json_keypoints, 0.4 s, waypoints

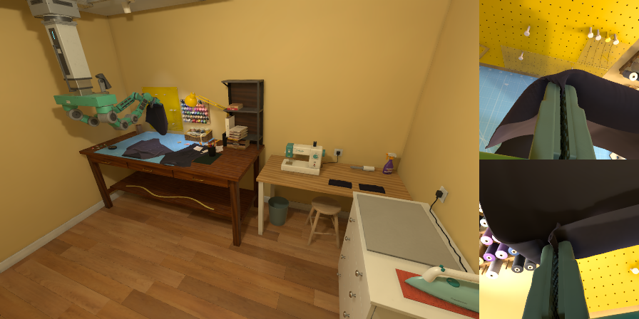R 813 -128 505, 84 0 -54, 0 100 0, 3. L 813 48 506, 84 0 -54, 0 -100 0, 3. Base. Camera -1279 -2077 958, 83 36 -42, 38 -92 -3
{"right": {"points": [711.8, -127.5, 569.6, 813.0, -139.5, 505.2, 813.1, -116.5, 505.2]}, "left": {"points": [712.1, 48.7, 570.6, 813.1, 36.9, 506.0, 813.2, 59.8, 506.0]}, "base": [0.0, 0.0, 0.000]}

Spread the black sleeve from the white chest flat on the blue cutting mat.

{"right": {"points": [711.1, -129.3, 557.9, 811.9, -142.1, 493.0, 811.9, -117.1, 492.9]}, "left": {"points": [710.8, 45.9, 557.8, 811.5, 33.8, 492.7, 811.5, 57.9, 492.7]}, "base": [-0.1, 0.5, 0.000]}
